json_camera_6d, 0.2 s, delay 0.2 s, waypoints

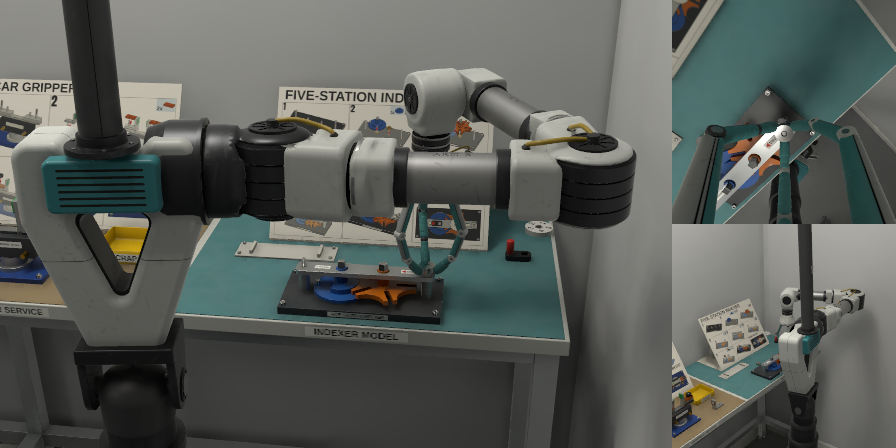R 151 68 1461, 2 90 43, 6 43 -90, 21, tips 0 -17 199, 15 8 199, -15 10 199. Base. Camera 766, -2 -90 -43
{"arm": {"position": [0.151, 0.068, 1.461], "rotation": [0.998, -0.044, 0.050, 0.064, 0.427, -0.902], "gripper": 0.021, "thumb": [0.000, -0.017, 0.199], "index": [0.015, 0.008, 0.199], "middle": [-0.015, 0.010, 0.199]}, "base": [0.000, 0.000, 0.000]}

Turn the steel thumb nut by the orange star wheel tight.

{"arm": {"position": [0.151, 0.068, 1.461], "rotation": [0.441, 0.379, -0.814, -0.897, 0.204, -0.391], "gripper": 0.007, "thumb": [0.000, -0.007, 0.195], "index": [-0.001, 0.002, 0.194], "middle": [-0.003, -0.001, 0.194]}, "base": [0.000, 0.000, 0.000]}
